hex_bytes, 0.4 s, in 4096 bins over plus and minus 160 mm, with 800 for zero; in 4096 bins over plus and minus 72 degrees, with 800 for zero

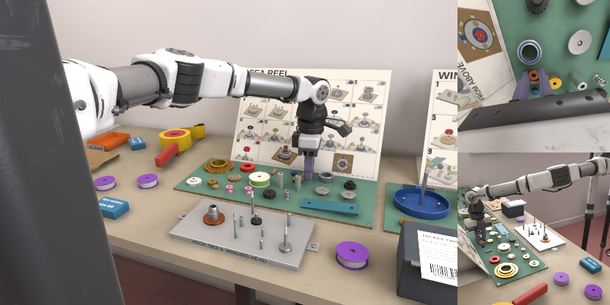R 195 397 790, 0 100 0, -34 0 -94, 19. Base. Camera 411, -2 38 92, 100 5 0

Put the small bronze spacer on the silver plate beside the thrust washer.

7BB8B96287FF7FF7F3FF8800800800
